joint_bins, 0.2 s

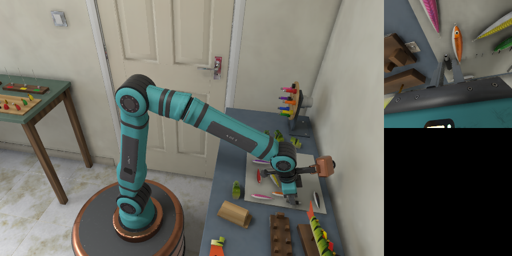R joints 2 4 108 2 48 -5, 755 -19 34, 34 1 -94, -3 100 0, 20. Base. Camera 518 -733 875, -18 77 -61, 97 22 0

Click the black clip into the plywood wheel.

128 129 129 128 126 128 47 128 128 128
